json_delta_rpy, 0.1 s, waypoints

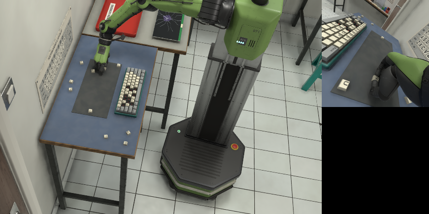R 60 -632 0, 0 1 -100, 100 -2 0, 5, tips 17 32 107, 18 59 109, 6 43 74, -10 40 66. Base. Camera 1375 -138 1517, -61 -8 -79, -26 96 10

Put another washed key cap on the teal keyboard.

{"arm": {"position": {"x": -0.2, "y": -0.2, "z": -0.6}, "rotation": {"roll": 0.2, "pitch": 0.2, "yaw": 0.0}, "grip": 0.00, "thumb": {"thumb_x": 1.0, "thumb_y": 3.1, "thumb_z": -3.1}, "index": {"index_x": 1.0, "index_y": -3.9, "index_z": -3.1}, "middle": {"middle_x": 0.0, "middle_y": -0.1, "middle_z": -2.8}, "ring": {"ring_x": 0.0, "ring_y": 0.0, "ring_z": -3.0}}}
